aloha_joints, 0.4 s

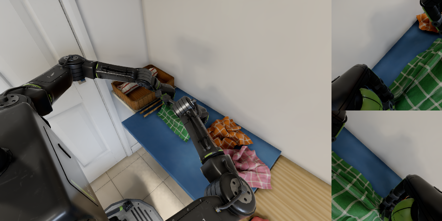R joints 67 11 -77 83 33 -77 64, 566 32 74, 2 0 -100, 99 12 2, 0, tips 13 39 124, 20 52 126, 4 51 126, -13 47 122, -27 49 109. L joints 78 50 -92 95 55 -50 44, 571 216 69, 1 0 -100, -97 24 -1, 0, tips 14 -36 124, 19 -51 125, 4 -51 125, -13 -47 122, -28 -49 109. Torso joints 411. Base. Camera 162 -265 669, 44 54 -72, 75 -66 -4
[1.353, 0.866, -1.601, 1.659, 0.958, -0.866, 0.772, 0.00, 0.014, -0.036, 0.124, 0.019, -0.051, 0.125, 0.004, -0.051, 0.125, -0.013, -0.047, 0.122, -0.028, -0.049, 0.109, 1.172, 0.198, -1.345, 1.450, 0.577, -1.337, 1.114, 0.00, 0.013, 0.039, 0.124, 0.020, 0.052, 0.126, 0.004, 0.051, 0.126, -0.013, 0.047, 0.122, -0.027, 0.049, 0.109, 0.411, 0.000, 0.000, 0.000]

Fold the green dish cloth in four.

[1.399, 0.864, -1.564, 1.646, 0.993, -0.880, 0.737, 0.00, 0.017, -0.058, 0.116, 0.019, -0.038, 0.120, 0.004, -0.045, 0.122, -0.013, -0.048, 0.122, -0.028, -0.049, 0.109, 1.224, 0.196, -1.311, 1.429, 0.590, -1.330, 1.064, 0.00, 0.018, 0.062, 0.116, 0.019, 0.037, 0.120, 0.005, 0.045, 0.123, -0.013, 0.047, 0.122, -0.027, 0.049, 0.109, 0.411, 0.000, 0.000, 0.000]
